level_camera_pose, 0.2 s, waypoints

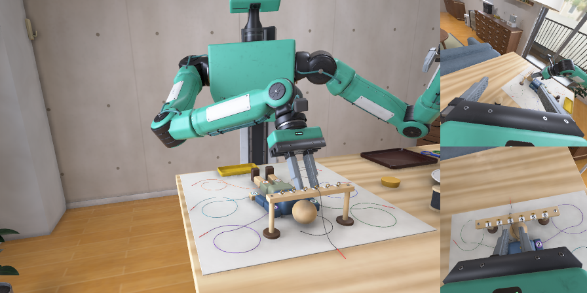R 170 240 534, 12 83 -54, -98 0 -22, 23. L 527 21 632, -65 40 -65, -74 -12 67, 110. Base. Camera 320, -1 27 96, 100 4 0
R543560384512583446402500478023 L632505408435540435426488567110 B500500500

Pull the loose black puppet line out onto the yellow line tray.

R543562382512583446402500478023
